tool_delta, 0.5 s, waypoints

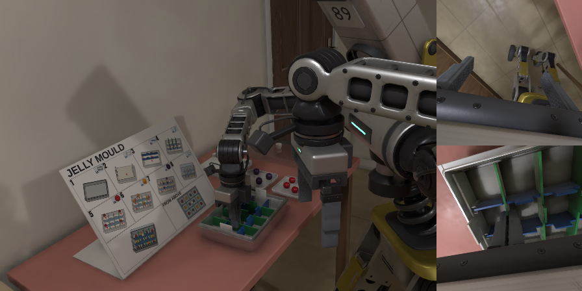R -4 608 922, 0 100 0, 53 0 85, 2. L 117 331 508, 0 100 0, -7 0 100, 110. Base. Camera 647, -3 38 92, 100 8 0

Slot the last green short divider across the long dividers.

R500500500500500500513 L500499501 B501500500
